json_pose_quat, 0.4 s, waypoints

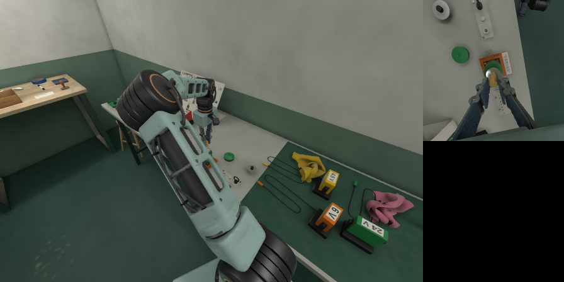R 567 -103 153, 1 -1 -100, -45 89 -1, 20. Base. Camera -3 103 691, 69 -28 -66, -38 -92 0
{"arm": {"position": [0.567, -0.103, 0.153], "rotation": [0.004, -0.230, 0.973, -0.004], "gripper": 0.020}, "base": [0.000, 0.000, 0.000]}

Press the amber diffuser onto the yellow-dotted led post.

{"arm": {"position": [0.568, -0.103, 0.145], "rotation": [0.004, -0.231, 0.973, -0.005], "gripper": 0.000}}
